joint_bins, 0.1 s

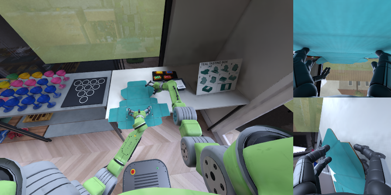R joints 7 25 38 18 71 -64 116, 752 -113 822, 57 59 -57, -31 -49 -81, 60, tips 18 -38 146, 18 38 147, -18 39 147, -18 -38 146. L joints -37 -12 17 93 -19 -64 -26, 545 0 782, 82 -1 -57, 0 100 -1, 126, tips 16 89 137, 18 -87 138, -18 -88 138, -18 88 138. Torso joints 660. Base. Head -7 52. Camera 106 -9 1501, 62 -7 -78, -12 -99 0

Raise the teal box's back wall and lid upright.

127 120 139 134 125 116 121 122 128 128 128 128 128 128 128 128 128 128 128 128 128 128 128 128 128 128 128 255 128 128 128 128 128 128 128 128 128 128 128 128 128 128 128 128 128 128
